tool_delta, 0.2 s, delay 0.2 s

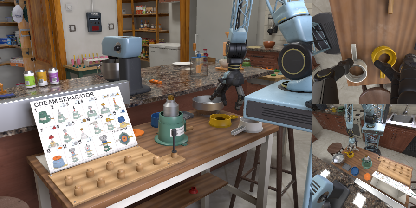R 375 433 1456, -2 100 2, -51 -3 86, 59, tips 0 -43 176, 30 116 164, 0 40 178, -30 124 157. Base. Camera 573, -1 28 96, 100 3 0

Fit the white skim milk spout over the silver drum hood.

R429480527501500450501t500500500i500504496r500500500 B500500500
